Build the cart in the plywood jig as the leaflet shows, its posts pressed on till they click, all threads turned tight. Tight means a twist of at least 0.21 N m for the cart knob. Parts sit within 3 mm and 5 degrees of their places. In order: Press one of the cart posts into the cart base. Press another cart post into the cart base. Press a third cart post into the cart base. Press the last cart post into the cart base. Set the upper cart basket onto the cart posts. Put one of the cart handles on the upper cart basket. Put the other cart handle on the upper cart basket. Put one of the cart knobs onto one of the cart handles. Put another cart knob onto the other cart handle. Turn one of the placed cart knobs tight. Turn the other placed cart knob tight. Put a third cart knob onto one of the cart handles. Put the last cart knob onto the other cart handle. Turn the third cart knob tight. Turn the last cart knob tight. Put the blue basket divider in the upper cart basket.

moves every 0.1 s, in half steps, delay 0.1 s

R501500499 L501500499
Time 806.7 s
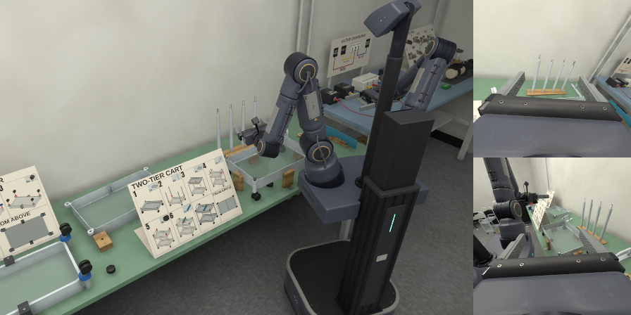C533 R631683639405513471471502596110e698613610 L509686597471507595594481530110e551608551

E490502
E465506
E434511
E410514
E405515
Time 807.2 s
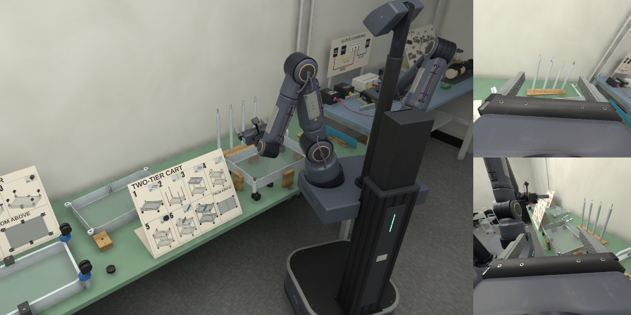C533 R631683639405513471471502596110e698613610 L509686597471507595594481530110e551609551

E421513
E451508
hold
hold
hold
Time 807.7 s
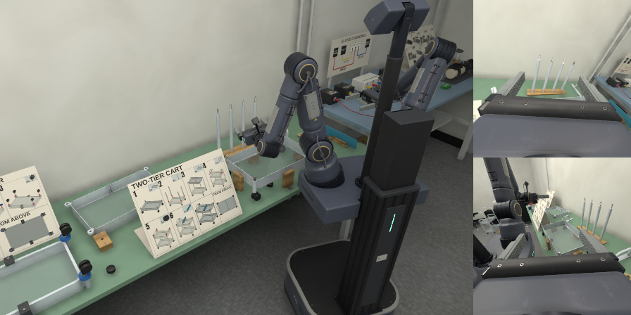C533 R631683639405513471471502596110e698613610 L509686597471507595594481530110e551609551

hold
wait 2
R501496498 L501496498
R501488498e500490500 L501488498e500490500
R501474498e499474502 L501474498e498474499
R500460500e500462500 L500460500e500462500
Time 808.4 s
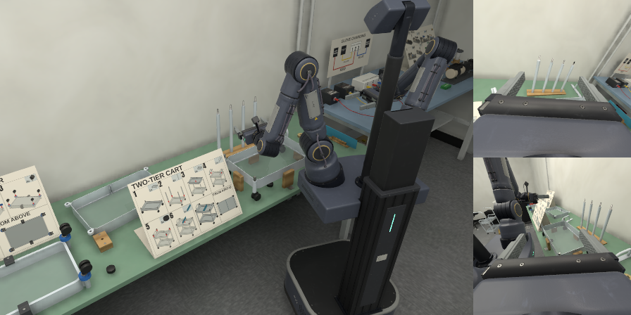C533 R631680639405513471471502596110e698611609 L509683597471507595594481530110e551606551

R500448500e500456492 L500448500e512454501
R501446498e501454490 L501446498e516454502
R501454498e501458498 L501454498e504458501
R501458498e500458500 L501458498e500458500
R501460498e500460500 L501460498e498460499
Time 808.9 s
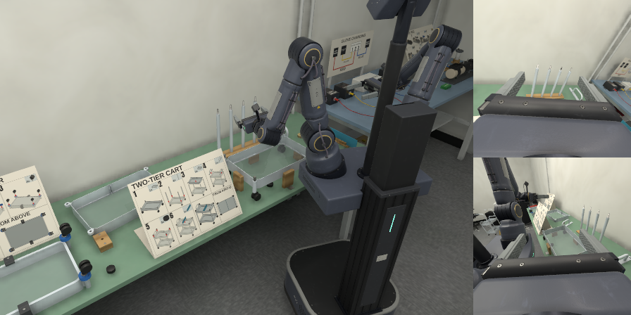C533 R631667639405514471471502596110e698599608 L509670597471507595594481530110e554594552

R501460498e499460502 L502460499e498460499
R501460498e499460502 L501460498e496460499
R500462500e501460504 L500462500e492462500
R501472498e501464513 L500472500e480466497
R502490499e499482510 Le482484497
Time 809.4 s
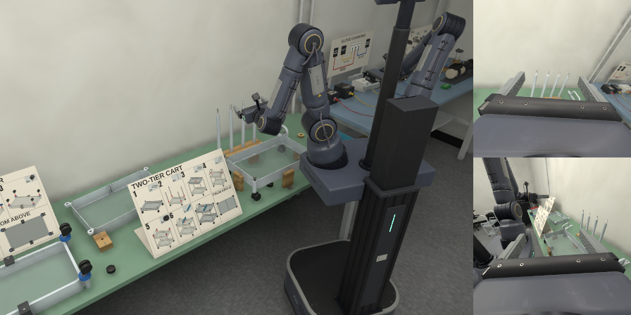C533 R631657639405513471471502596110e699588609 L509660597471507595594481530110e552583551

hold
L501498498
hold
hold
R498506508501502498460 L502506507499502502460
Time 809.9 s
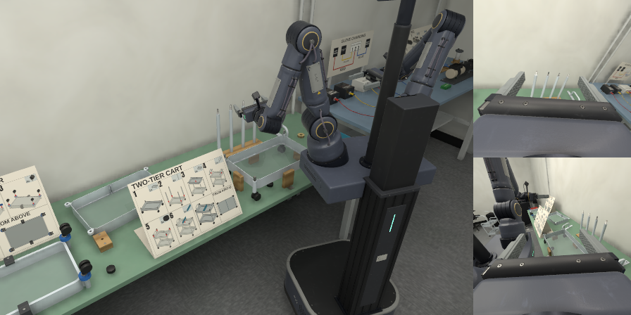C533 R631657639405513471471502596110e698588610 L509660597471507595594481530110e551583551

R495516519499506498460 L507514519498506501460
R489532539498512493460 L511530536493510502460
R489546557498518491500 L515544550491514504500
R484558572499522489460 L519556565490518506460
R482566582497524487466 L523562575488522505463
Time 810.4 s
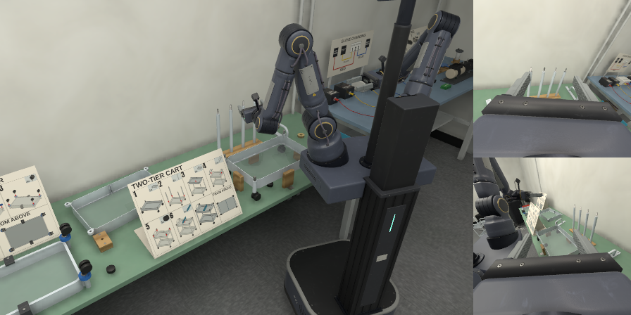C533 R628668652403519483483505598070e697592620 L512670609481512598597486520073e540587550

R482570582497526487500 L525560575488522505500
R483572585498526485500 L528556578488520507500
R486568583498526485500 L530546579488516505500
R485568585497526487500 L536538582491516504500
R485570585497526487500 L539530585493514504500
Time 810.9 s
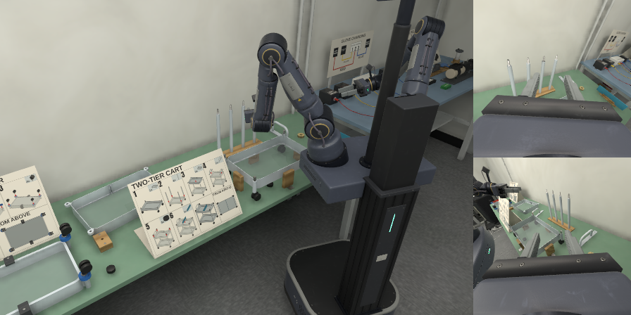C533 R623687675405531504507508599051e693601636 L520684631498521598600492503050e524596556

R484570583498526485500 L538524587493512504500
R484568581498526485500 L540520588493512504500
R486568583497528487500 L540518590493512504500
R486566583499528487500 L540520590493510504500
R486568583500526485500 L540520588493510502500
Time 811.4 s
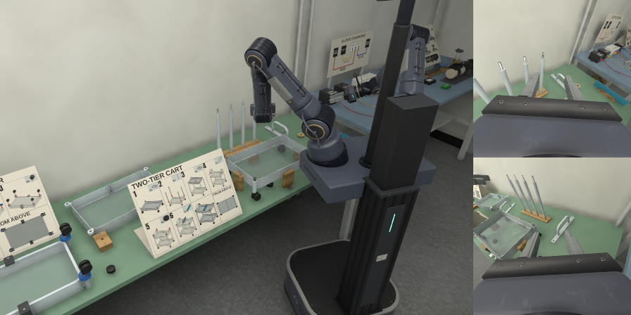C533 R618706698413543525532508595051e687612650 L530691656508528596600495493050e517603569

R488568584498526485500 L537518578493510502500
R488568584497526487500e458550540 L530514566495508503500
R486568583497526487500 L522508548497506503500
R486566581498526485500 L513504528498504501500
R488566582498528485500 L508500510
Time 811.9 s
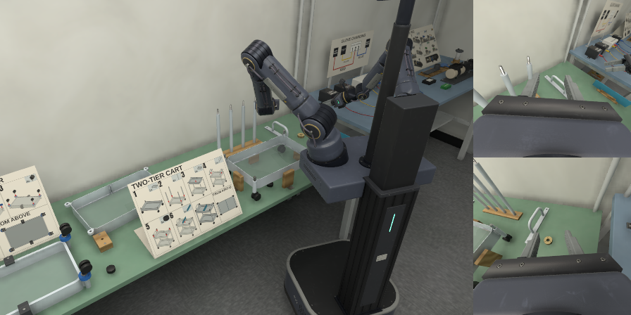C533 R614726721428555542553506584051e676626660 L537694673515532594599497486050e515607581

R488566582499526487500
R490560574499524487500
R491548562499520489500
R494534544500516494500 L501498498
R497520528499510496500
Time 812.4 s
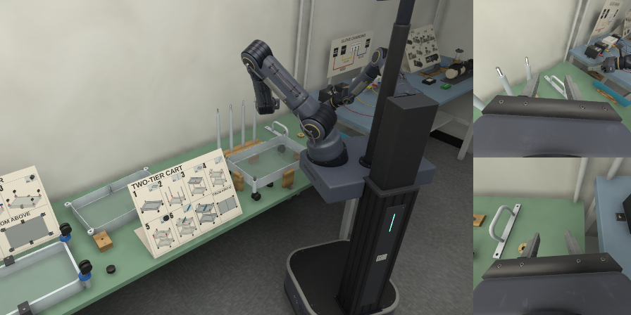C533 R612741739443562554569501572051e667641666 L537694673515532593599497486050e515607581

R499506512
R501498504502502499500
hold
hold
hold
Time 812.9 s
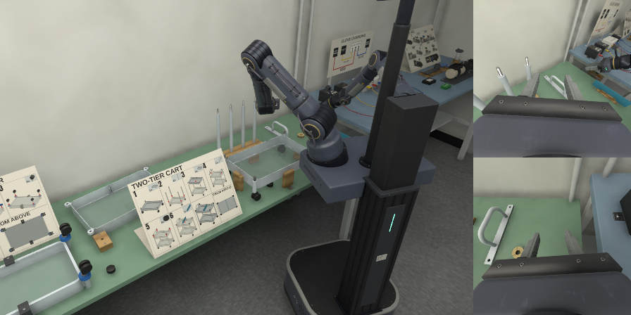C533 R611742741445563555571500571051e665643666 L537694673515532593599497486050e515607581

hold
R501498496
L501498496
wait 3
B499502504
B495507516
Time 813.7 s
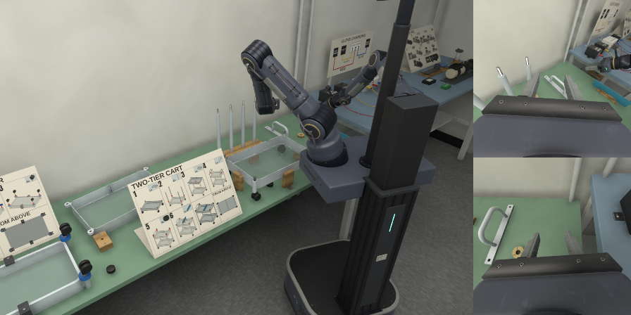C533 R611742741445563555570500571051e665642666 L537694673515532593599497486050e515607580

R499496496 B489515532
R498494493500500500500 B484522547
B480527558
B478529565
B477530567
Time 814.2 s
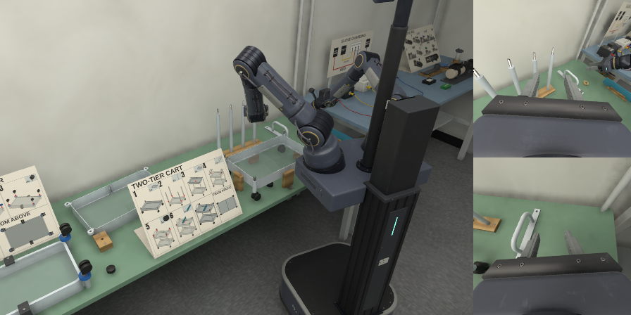C533 R580742728438563547560500580051e644642662 L516694651502532595600497499050e507607557

B478529565
B480525557
B484521547
B490514532
B496507515
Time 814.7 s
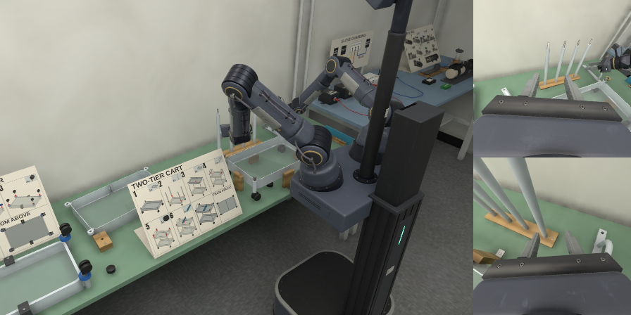C533 R530742696429563531540500592051e607642646 L486694605480532592597497523050e499607511

hold
hold
hold
hold
R503498500 L499502504496500499500
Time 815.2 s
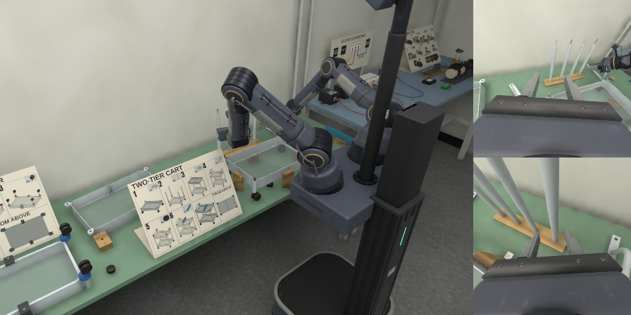C533 R528742694428563530538500592051e606642646 L485694603478532592597497524050e499607510

R504500501 L496508515491500498500
R506500502500502500500 L491516531485500496500
R509498502 L487524543476500495500
R506498502 L486532555468500493500
R506498502 L488536561466500492500
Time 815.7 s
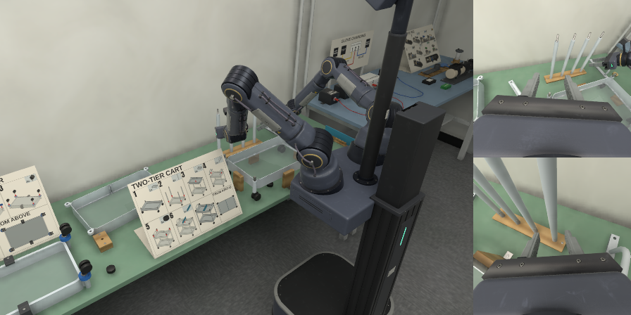C533 R529742695429563531539500592051e606642646 L482699611480546587597497524050e500607518

L489540567470500492500
L486542570478500496500
L484544576486498499500
L482548582
L491552581499498502500e509550597
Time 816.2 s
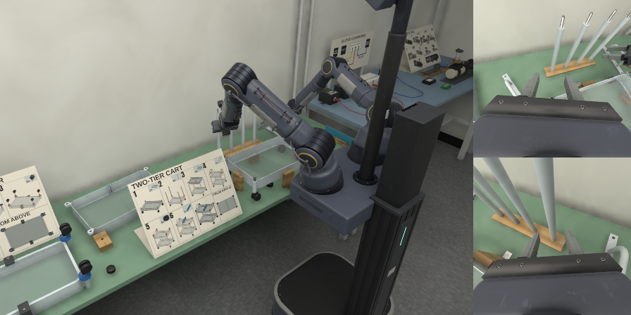C533 R529742695429563531539500592051e606642646 L478711631482564575597497525050e499615539

L504558576500496503500
L522558573
L536562571e551548607
L544566567502498504500
L547564567502496504500e582554606
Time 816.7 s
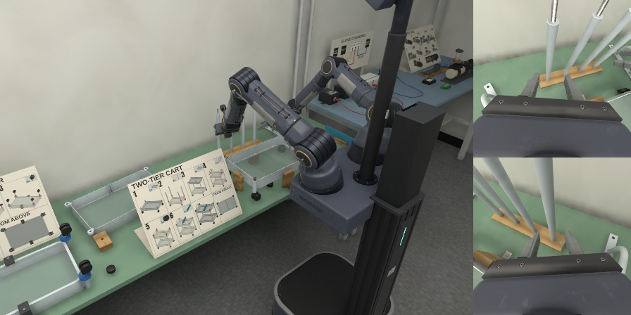C533 R529742695429563531539500592051e607642646 L481726650481564574596498527050e506625561

L543558558e579558588
L537548551503498502500e567554567
L526534532e549542545
L515520519502498501500
L508510509
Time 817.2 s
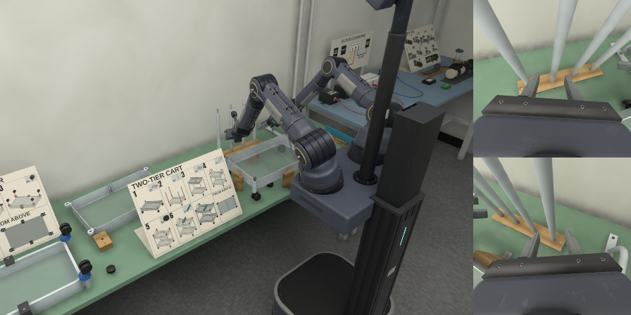C533 R529742695429563531539500592051e607642646 L492741666478563575596500528050e525640583

hold
hold
hold
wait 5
R499498494 L498498496
hold
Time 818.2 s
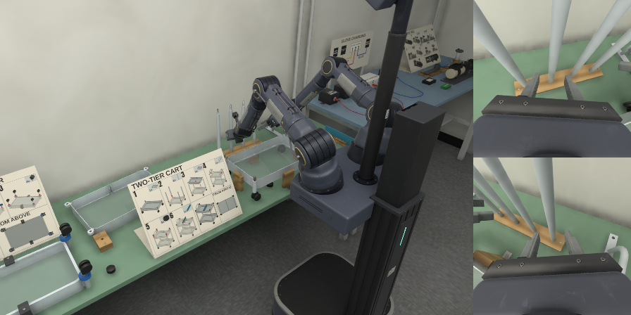C533 R529742695429563531539500592051e607642646 L492742667477563575596500529050e526640584

hold
hold
R497502498 L502500501
R492506501 L498504506
R485512503 L495512514
R480518507 L494518521
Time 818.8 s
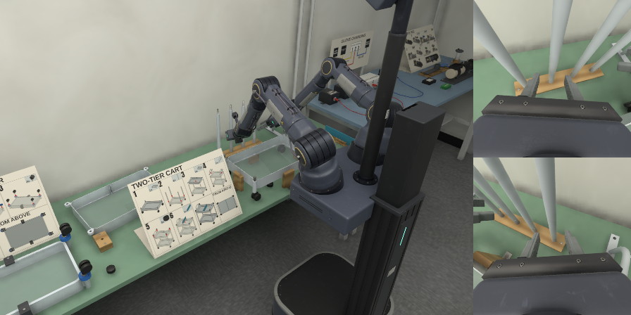C533 R527743695429563531539500592051e605644646 L491743668477563574596500529050e525643584

R473524509 L493524525
R470526510 L491526528
R471524508 L491524528
R477520507 L492520524
R484514505 L495514516500500500500
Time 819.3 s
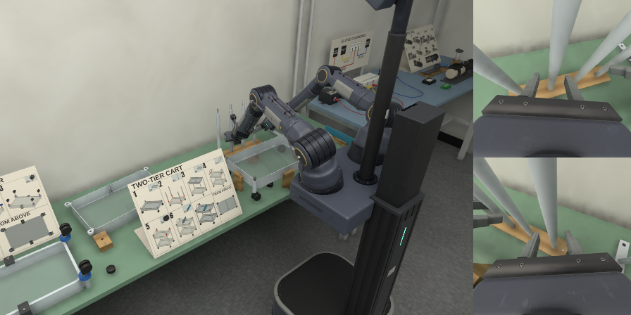C533 R520750699429563530539500592051e600655645 L489750675477563574596500529050e522654585

R490506503 L497506508
R496502499
hold
hold
hold
L501498498
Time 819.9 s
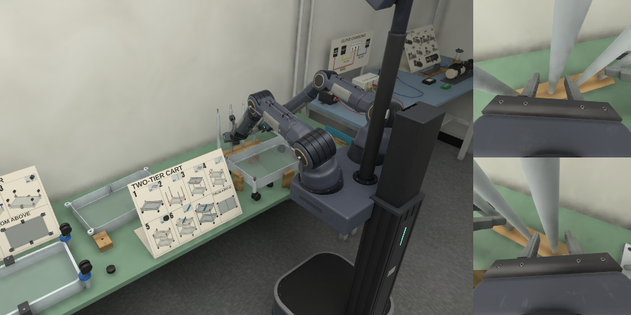C533 R518752699429563531539500592051e599657645 L488752677478563574596500529050e522656585

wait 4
L502498497
L504498498
hold
hold
hold
R502498497502500501460 L501498498500500500460
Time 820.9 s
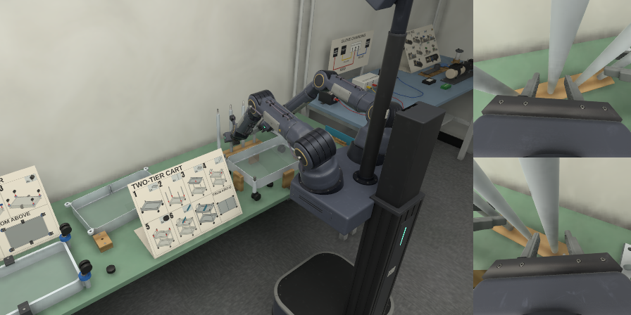C533 R518752699429563531539500592051e599657645 L489752677478563574596500529050e522656585

R502498497502500501460 L501498498500500500460
R502498497500502500460 L502498497500500500460
R501498496500500500460
hold
L500498497500500500465
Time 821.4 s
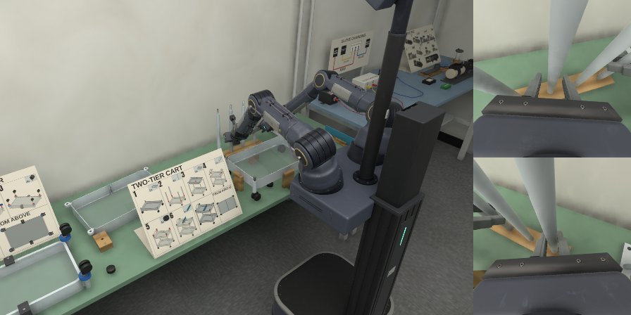C533 R518752699428563531539500592018e599657645 L489752677478563574596500529027e522656585

hold
hold
L501498498
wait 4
R501494496 L501492498
R500486497 L501486498
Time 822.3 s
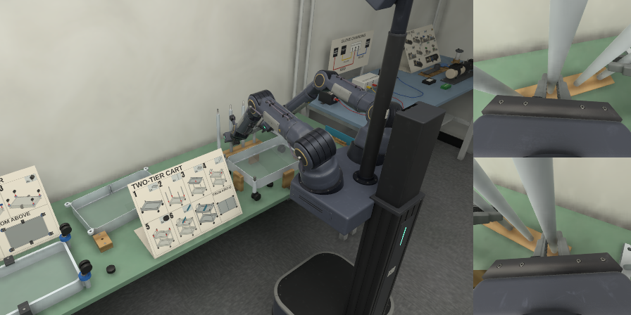C533 R518752699428563531539500592018e599657645 L489752677478563574596500529017e522656585

R500472497 L501472498
R501460496 L502460497
R502448497 L502446497
R502440497 L501436496
R506432492 L503428490
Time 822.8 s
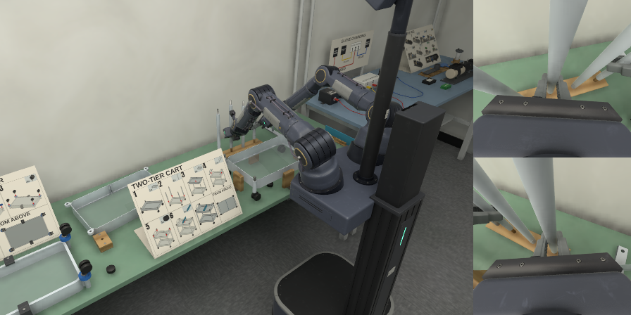C533 R518744699428563531539500592018e600650645 L489744677478563574596500529017e522649584

R511428486500496500500 L506428479500504500500
R525430477500488500500 L512432459500508500500
R541442463500482500500e524436488 L518444438500510500500
R557448448500476500500 L522450419500512500500e491426455
R569454437500468500500 L526456404500514500500
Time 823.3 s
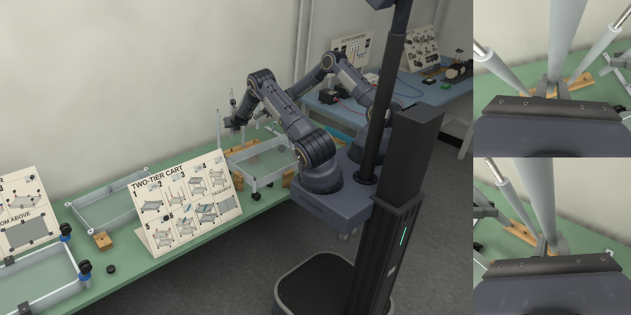C533 R525725694426562524530499595018e608629641 L491725667482563576597500523017e521625574

R575460432498466499500 L528460398500516500500
R578464428497464500500 L529464396500518500500
R576468427497464500500 L528472398500520497500
R576472424500464500500 L529476394500520497500
R576476424500466500500 L529478394500520500500e465466418
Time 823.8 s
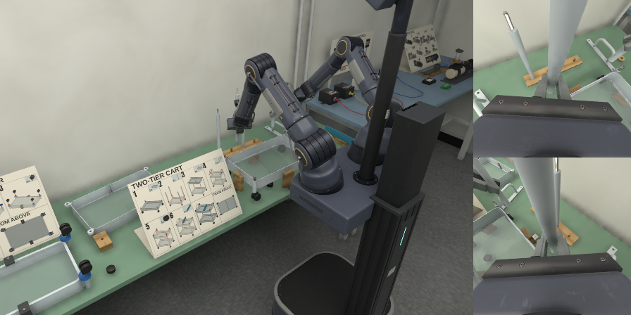C533 R543716677422562502502500600018e620617639 L498716642492563577600500510017e517611559

R578480421500464500500 L532480393500520500500
R577488420498464499500 L530482395500520500500
R578494421498466499500 L532484393500522497500
R578500421500468500500 L533488392500524497500
R579502420500468500500 L536494391500526500500
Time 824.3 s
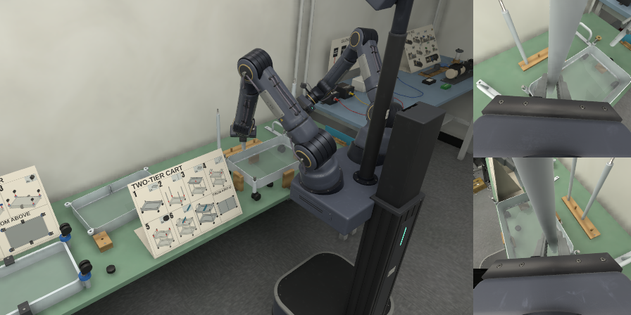C533 R566711654426563475468500595018e633607634 L506710611508563577599500489017e511600534

R578502421497470500500 L536502394500526500500
R577504426497472500500e519488492 L532510396498526499500
R572504432500474500500 L529512404498524499500
R563502440500478500500 L525514415498522499500
R546502457500484500500 L519510439500516500500
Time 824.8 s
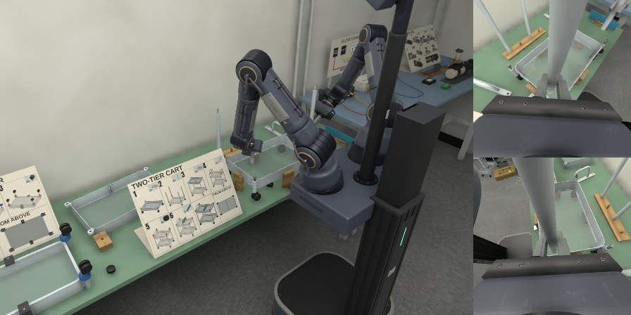C533 R586712635434562458445500584018e639603632 L515711584525563573594500467017e509599522

R527502475500490500500 L512506464500510500500
R514502488 L505504481
hold
hold
hold
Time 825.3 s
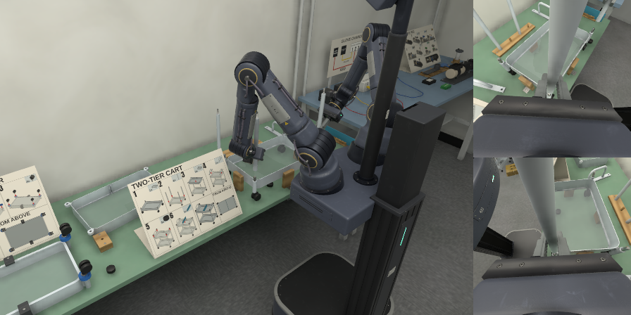C533 R591713630437562454441500580018e640603631 L517713577530563571592500461017e509599521

R501498498
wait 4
R502498501
R502500501
hold
hold
hold
L501500498
R501502498 L500502500
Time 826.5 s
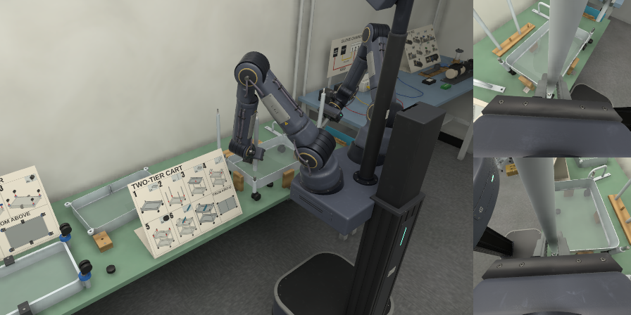C533 R591713630437562454441500580018e640603632 L517713577530563571592500461017e508599521

R501504498 L500506500
R503506500 L501508498
R503508500 L501508498
R501510498 L501508498
R501510498 L501510498
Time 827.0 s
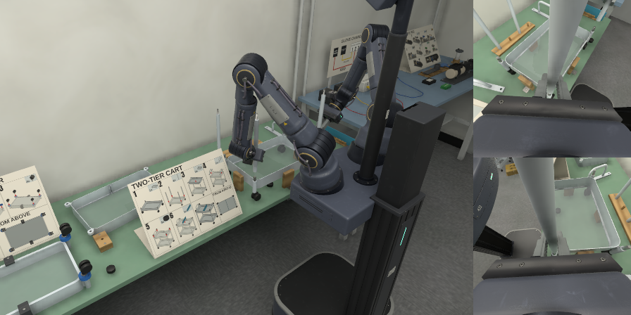C533 R591715630437562454441500580018e640605633 L517715577530563571592500461017e506601522

R501508498 L501510498
R503508500 L501508498
R503508500 L501508498
R501508498500498500500 L501508498
R501510498 L501510498
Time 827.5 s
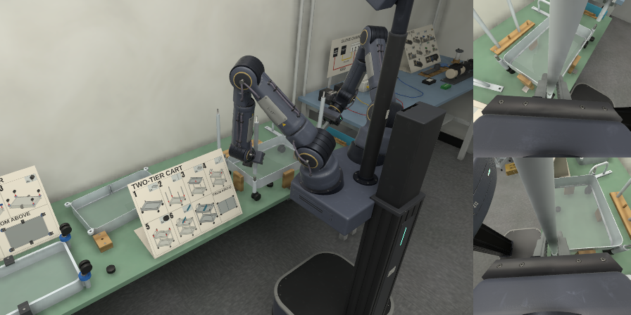C533 R591718630437562453440500580018e639607635 L517718577530563571592500461017e504604524

R501510498 L500510500
R501508498 L502508501
R502508497 L501508498
R504508498 L501510498
R501508498 L501510498
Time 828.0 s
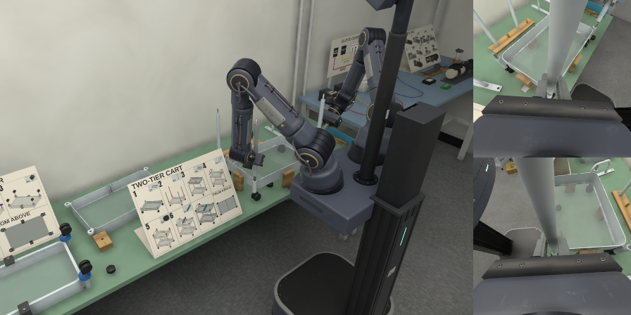C533 R591721630438562453440500580018e639609637 L517721577530563571592500461017e502606525

R500510500 L501508498
R501510498 L501508498
R501508498 L501510498
R503508500 L501508498
R503506500 L501504498
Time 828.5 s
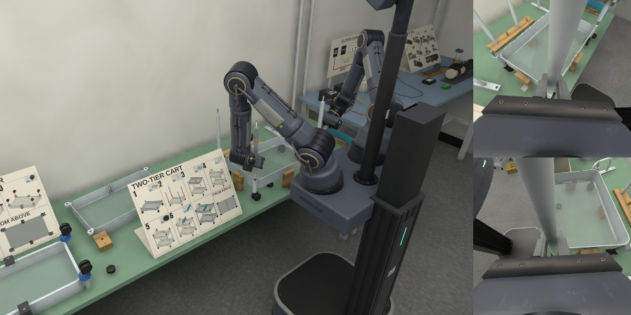C533 R591723630438562453440500580018e638612639 L517724577530563571592500461017e500609527

L501502498
R501500498
hold
hold
hold
R501500498 L501502498
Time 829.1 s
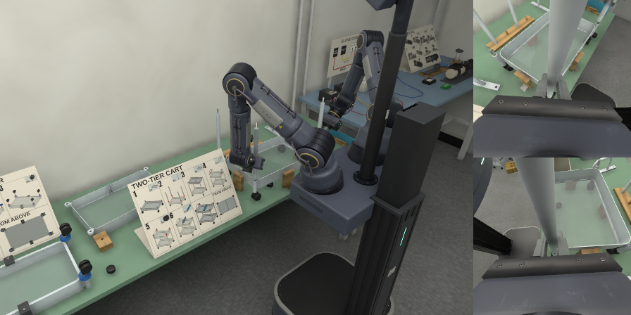C533 R591724630438562453440500580018e638612639 L517724577530563571592500461017e499609527

R501504498 L501506498
R500510500 L501510498
R500516500 L501514498
R501516498 L501516498
R503514500 L501514498
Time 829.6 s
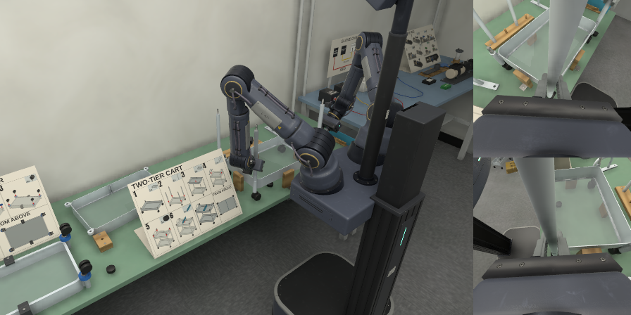C533 R591727630437562453440500580018e638615641 L517727577530563572592500461017e497612528

R503516500 L500518497498500499500
R503518500 L500518500
R501514498 L500514497
R500506500 L500506497
R501500498 L500500497
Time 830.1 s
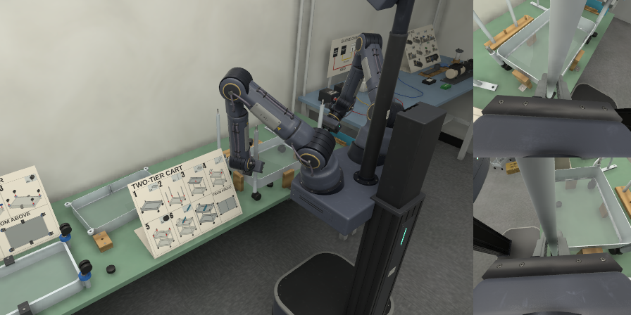C533 R591728630437562452440500580018e638616642 L517728577531562572592500461017e496614528

R501496498 L500496497
R501492498 L500492497
R503490500 L500490497
R503492500
hold
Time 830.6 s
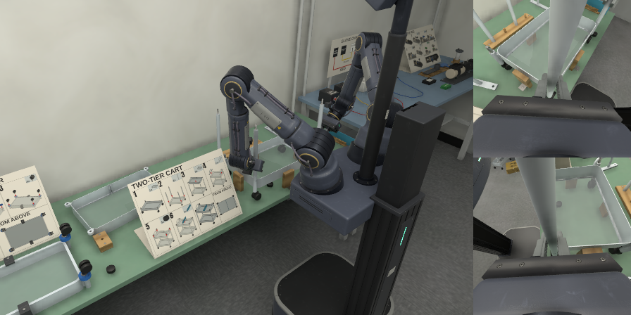C533 R591727630438562452440501580018e638614641 L517727577531563571592499461017e497612528

R501496498502500501500
hold
hold
R501498498500500500500
hold
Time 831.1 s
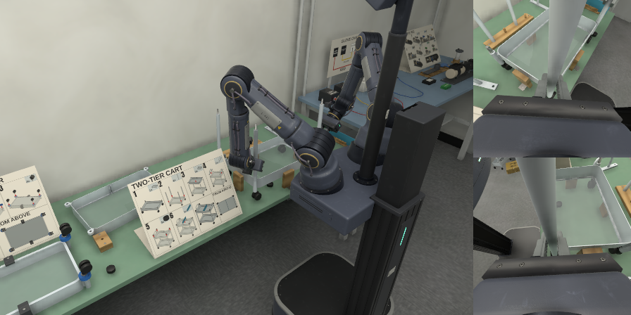C533 R591727630438562452440501580018e638614641 L517727577531563571592499461017e497612528

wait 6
R501498498500500500532 L501496498502500501533
hold
hold
hold
hold
hold
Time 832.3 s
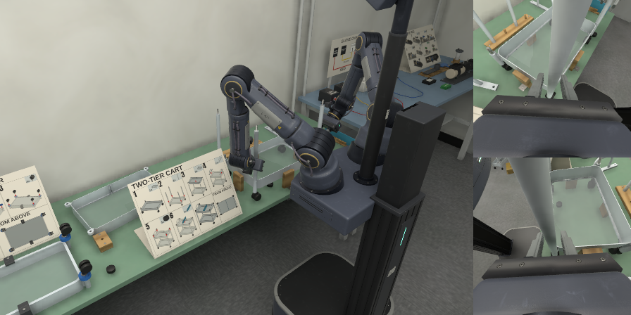C533 R591726630438562452440501580049e638614641 L517726577531563571592500461048e498612528

hold
hold
R506496502 L498498493
R514492508502500501500 L494492485
R523484515 L489486471
R530480523 L486478462
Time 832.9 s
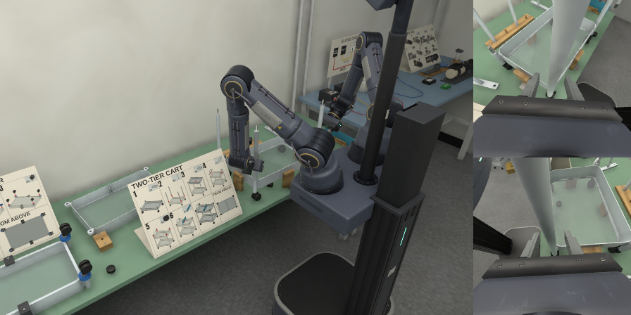C533 R593725632438562453440500580050e639613640 L516725575531563572592500461050e498610525

R526478532501504498500 L479464459500496500500
R512478540501510496500 L474448462500492500500
R486482545502516494500 L471430472500486500500
R461486551505522491500 L464420488500480500500
R441492548507528488500 L460422510500478500500
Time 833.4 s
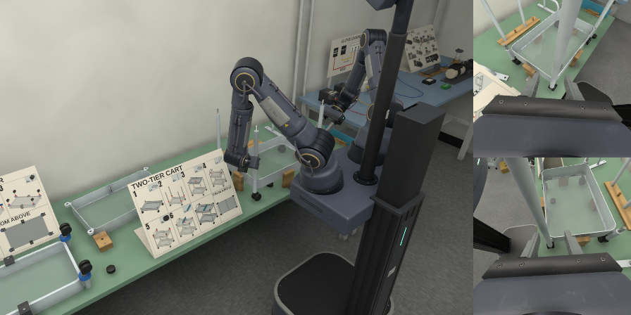C533 R594720642436565460448501585050e639609637 L509712566524563574595500469050e511597514

R430498539507532488500 L457436533500476500500
R419506523506532489500 L452456556500474500500
R414516510506532489500 L450476575500474500500
R413522509505532494500 L456496587502476501500
R411526515504532498500 L465510594502478501500
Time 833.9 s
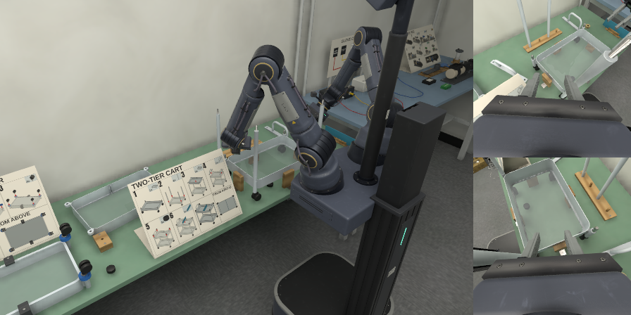C533 R573722650435574482474501597050e630608635 L496699580507563577600499491050e517592514

R411528527504530501500 L477524599500482500500
R410526539502528504500 L484534599500484500500
R412526546501528506500e459548524 L487538599502486501500
R413526547502530507500e460550522 L489540597502486501500
R415526545504532508500e460550520 L489540600500486503500
